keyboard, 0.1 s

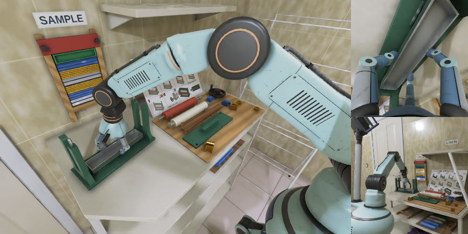R -215 480 445, -15 98 9, -79 -17 58, 70, tips 0 -36 146, 40 27 151, -38 24 150. Base. Camera 524, 2 60 80, 100 -3 0

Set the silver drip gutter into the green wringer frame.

> a1 s1 x15
